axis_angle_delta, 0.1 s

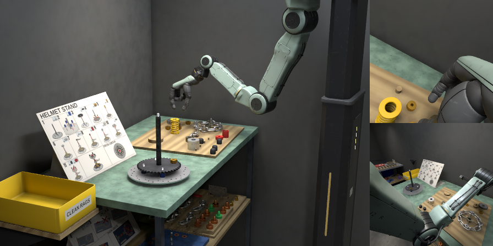R 671 -31 128, 3 18 -98, 100 8 4, 19, tips 19 30 149, 20 83 150, 8 52 89, -13 48 80. Camera -607 2163 763, 48 -84 -27, -87 -49 0

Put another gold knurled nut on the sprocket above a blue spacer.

position: 0.0 0.0 -2.0; gripper: 1.8; thumb: 0.0 0.0 0.0; index: 0.0 -0.1 0.0; middle: 0.0 0.0 0.0; ring: 0.0 0.0 0.0
